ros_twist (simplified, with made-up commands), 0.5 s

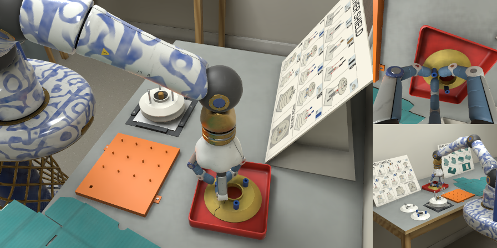R 616 -63 29, 1 -1 -100, 99 -11 1, 17, tips 0 -17 132, 15 8 133, -14 8 132. Base. Camera 729 -473 614, -28 67 -69, 94 34 -6

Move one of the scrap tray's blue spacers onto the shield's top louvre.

twist: {linear: {x: 0.001, y: -0.001, z: -0.013}, angular: {x: 0.00, y: 0.00, z: 0.00}}
gripper: {position: 0.005}
thumb: {thumb_x: 0.000, thumb_y: 0.014, thumb_z: -0.002}
index: {index_x: -0.012, index_y: -0.008, index_z: 0.000}
middle: {middle_x: 0.012, middle_y: -0.006, middle_z: 0.000}
cmd_vel: {linear: {x: 0.000, y: 0.000}, angular: {z: 0.000}}
